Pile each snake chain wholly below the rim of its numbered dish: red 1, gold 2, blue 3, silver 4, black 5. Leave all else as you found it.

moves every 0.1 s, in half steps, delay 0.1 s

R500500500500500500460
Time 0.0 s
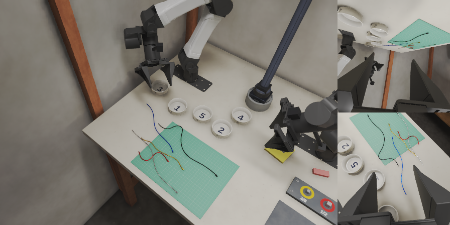C551 R492672417514570430408483464075 L574674366428563529457492410075

R499502496501488510460
R497506491503472527462
R496508481506450541500
R497510470507430557500
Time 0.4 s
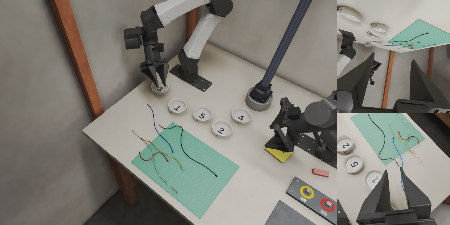C551 R493673417516570431410482461026 L574674366428563529457492410075

R496508460505414567500
R496510455503404574500
R499516452501398574500
R500520448501396574500
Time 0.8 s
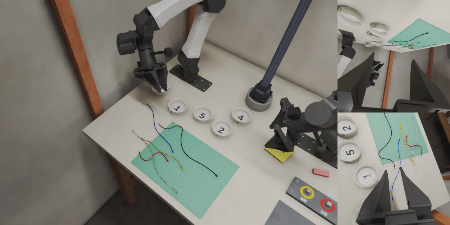C551 R494673410523576440439463430026 L574674366428563529457492410075

R500524445498394574500
R502526441496392572500
R503528436494392572500
R505530432491390569500
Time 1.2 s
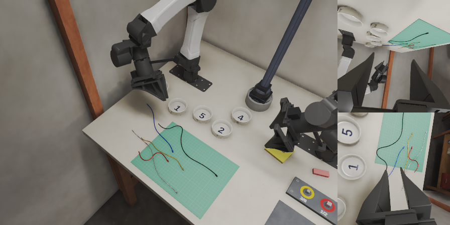C551 R496675404527581448480452414026 L574674366428563529457492410075

R506532428489390568500
R508534424488390566500
R509536420485390566500
R514536416484390565500
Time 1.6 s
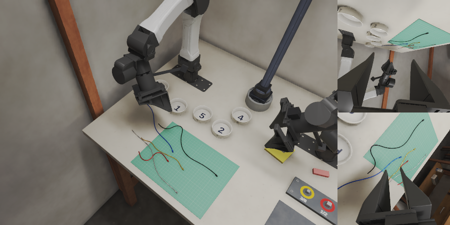C551 R500678394528586458532450420026 L574674366428563529457492410075

R520536410483388563500
R524536403481388562500
R531534399480388560500
R539534395478388559500
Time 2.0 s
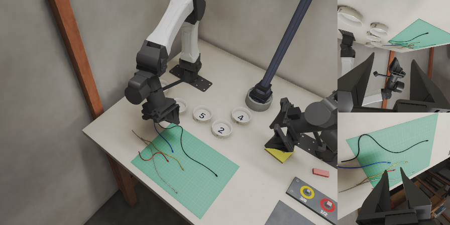C551 R505682383526590464575458449026 L574674366428563529457492410075

R547534392478388559500
R556534390477388557500
R567534387479388556500
R580534386477390554500
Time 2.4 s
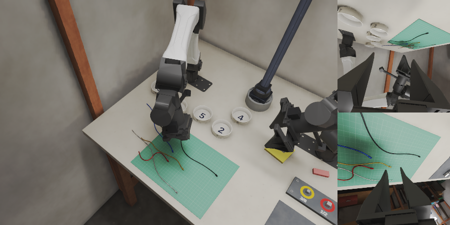C551 R514686370522592468596474493026 L574674366428563529457492410075

R595538385477396549500
R611546384477406543500
R608552393481422535500
R592558405485442525500
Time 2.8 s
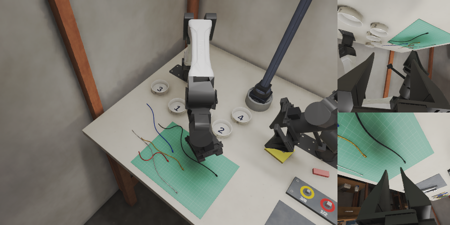C551 R528691357519593469592494538026 L574674366428563529457492410075

R563552427
R533536447493480513500
hold
hold
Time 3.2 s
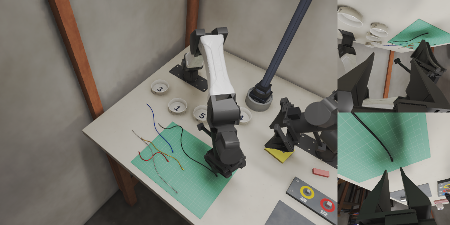C551 R538697349519593470584501555026 L574674366428563529457492410075

R498502480
R502510484493502501500
R507524490493504498500
R509542492496504498500
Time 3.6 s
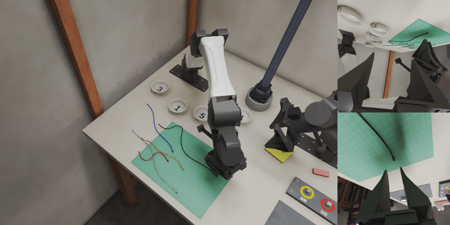C551 R538697348518593468583503555026 L574674366428563529457492410075

R507560496
R507564499503504500500
R507560496
R506560497503502500500
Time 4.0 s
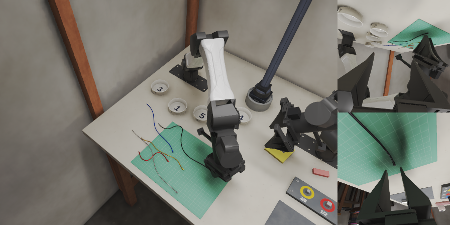C551 R539702347518593467584503554026 L574674366428563529457492410075

R504560504
R504552510
R504542507
hold
hold
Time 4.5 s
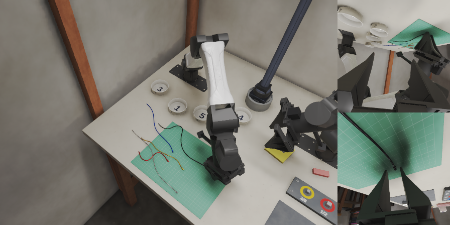C551 R539705347518593467584503554026 L574674366428563529457492410075

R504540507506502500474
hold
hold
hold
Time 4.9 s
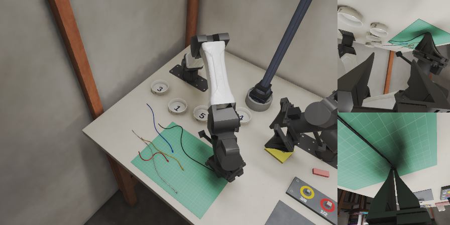C551 R540705347520593468584501554004 L574674366428563529457492410075

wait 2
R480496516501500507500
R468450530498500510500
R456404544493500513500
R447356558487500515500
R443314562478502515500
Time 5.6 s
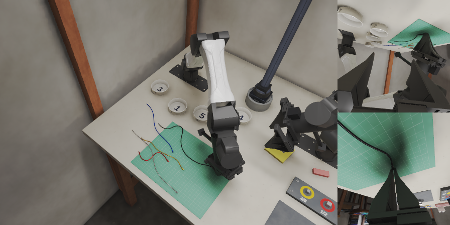C551 R538703350518593468584502554004 L574674366428563529457492410075

R440294565471502513500
R438302575471502513500
R438322589476504515500
R439332596477504516500
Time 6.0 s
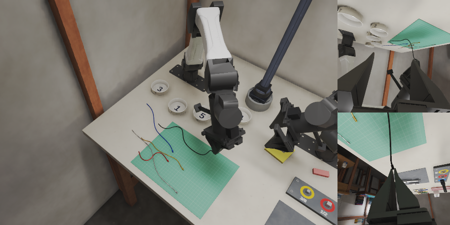C551 R533675355514587453584514552003 L574674366428563529457492410075

R442330596477504516500
R443328595474504516500
R443326595471504516500
R445324587468504516500
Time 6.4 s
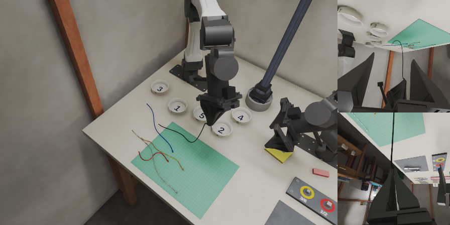C551 R526651367509580441584525548003 L574674366428563529457492410075

R448328582467506515500
R454348579471504513500
R458372575477504513500
R464396575483502514500
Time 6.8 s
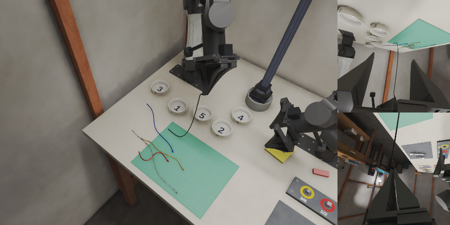C551 R521631374505571429584535542003 L574674366428563529457492410075

R472410578485498517500
R490412589482488519500
R511410605480476522500
R539422620479462525500
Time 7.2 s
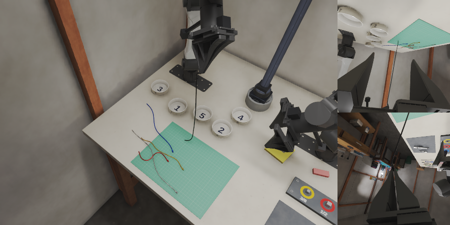C551 R518619382503565424582542540003 L574674366428563529457492410075

R561442632482450528500
R570466632485442528500
R564490624489444527500
R548514603495452524500
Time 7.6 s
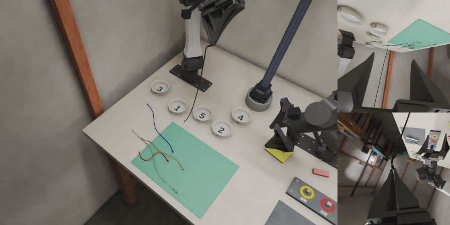C551 R528608401518555418565556551003 L574674366428563529457492410075

R534524577499462523500
R520522550501474518500
R508518529
hold
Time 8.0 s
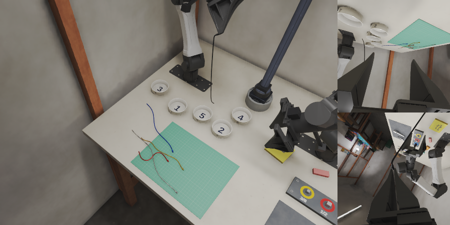C551 R533610410527554421553560559003 L574674366428563529457492410075

hold
hold
hold
hold
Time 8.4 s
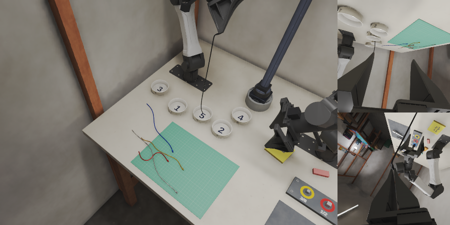C551 R533610410527554421551562560003 L574674366428563529457492410075

hold
hold
hold
hold
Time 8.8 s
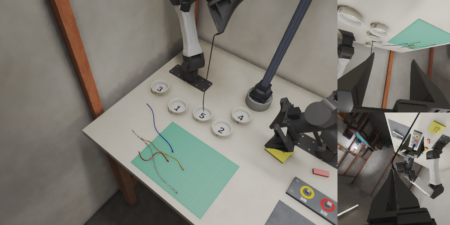C551 R533610410527555421551562560003 L574674366428563529457492410075

hold
hold
hold
hold
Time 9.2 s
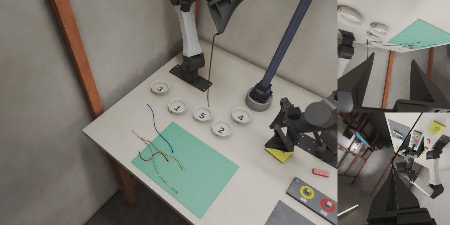C551 R533610410527555421551562560003 L574674366428563529457492410075

hold
hold
hold
hold
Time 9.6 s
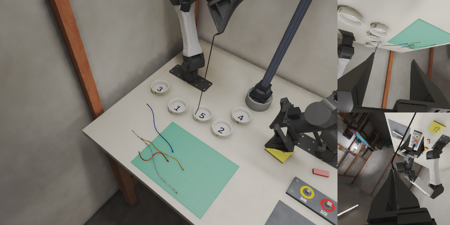C551 R533610410527555421551562560003 L574674366428563529457492410075

hold
hold
hold
hold
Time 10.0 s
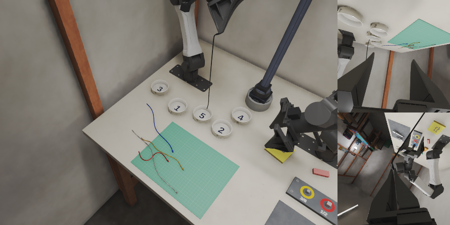C551 R533610410527555421551562560003 L574674366428563529457492410075

hold
hold
hold
hold
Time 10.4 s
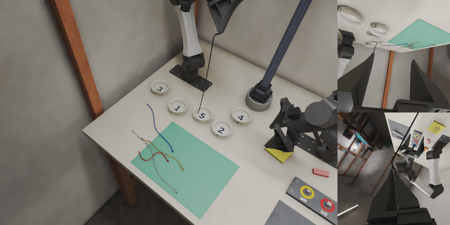C551 R533610410527555421551562560003 L574674366428563529457492410075

hold
hold
hold
hold
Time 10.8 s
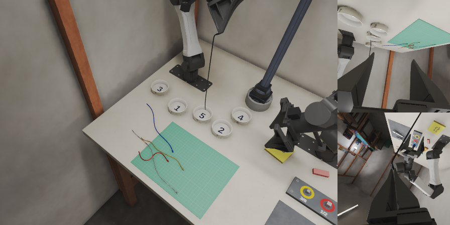C551 R533610410527555421551562560003 L574674366428563529457492410075

hold
hold
hold
hold
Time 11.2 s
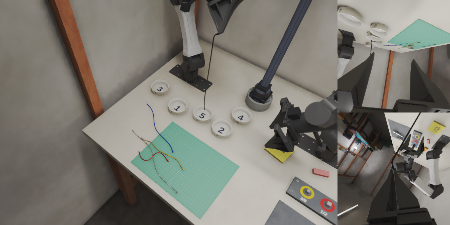C551 R533610410527555421551562560003 L574674366428563529457492410075

hold
hold
hold
hold
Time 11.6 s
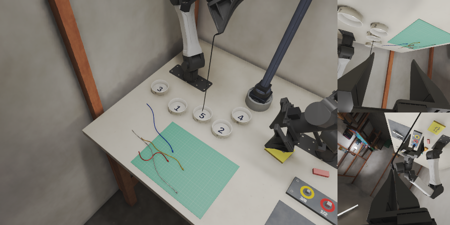C551 R533610410527555421551562560003 L574674366428563529457492410075

hold
hold
hold
hold
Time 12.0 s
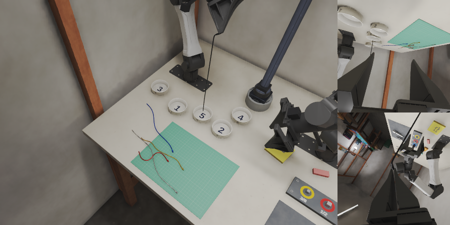C551 R533610410527555421551562560003 L574674366428563529457492410075

hold
hold
hold
hold
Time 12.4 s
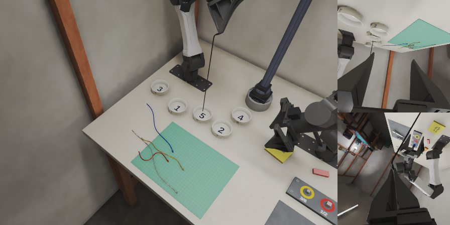C551 R533610410527555421551562560003 L574674366428563529457492410075

R498532504510502505500
R496554504518504505500
R487578504525508506500
R476596501531514507500
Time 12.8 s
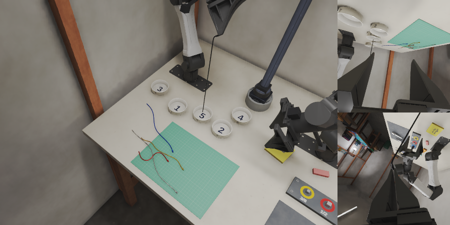C551 R533612410526557422550561561003 L574674366428563529457492410075

R478606482534516507500
R488610467534512507500
R512610464534502507500
R534612466534490507500
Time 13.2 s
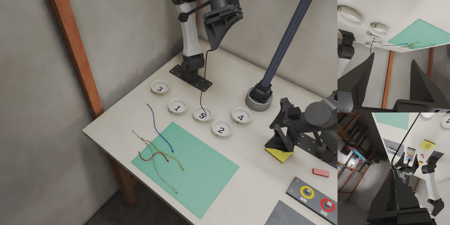C551 R530626409518569430552554567003 L574674366428563529457492410075

R545610477532484508500
R545606496531480507500
R538598517528480506500
R525592529524484505500
